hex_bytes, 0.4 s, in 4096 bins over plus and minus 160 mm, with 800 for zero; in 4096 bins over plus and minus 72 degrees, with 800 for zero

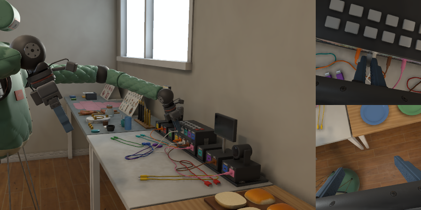R -250 197 836, 39 91 15, 36 0 -93, 110. L 124 428 1702, 37 92 15, 38 0 -93, 11. Base. Camera 549, 0 17 99, 100 -2 0

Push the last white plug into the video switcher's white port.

80080080080080080000082F7FE813800800800FFF800800800
